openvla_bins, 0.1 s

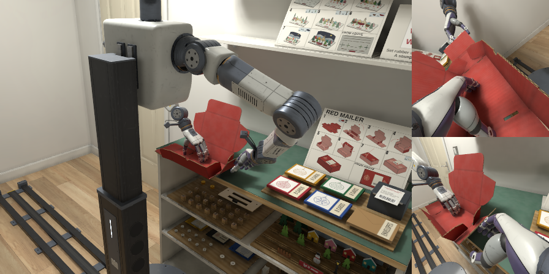R 121 122 1324, -62 60 50, 34 -37 87, 46, tips 15 16 124, 21 77 125, 4 78 125, -13 79 121, -28 80 109. L -61 97 1572, 0 92 39, -74 -26 62, 96, tips 15 11 122, 21 -105 124, 4 -106 125, -13 -107 122, -28 -104 102. Base. Camera 1590, 4 -92 -40

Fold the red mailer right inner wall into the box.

127 121 131 128 118 119 124 128 128 128 128 128 128 128 128 128 128 128 128 128 128 128 128 128 128 128 128 128 232 128 128 128 128 128 128 128 128 128 128 128 128 128 128 128 128 128 128
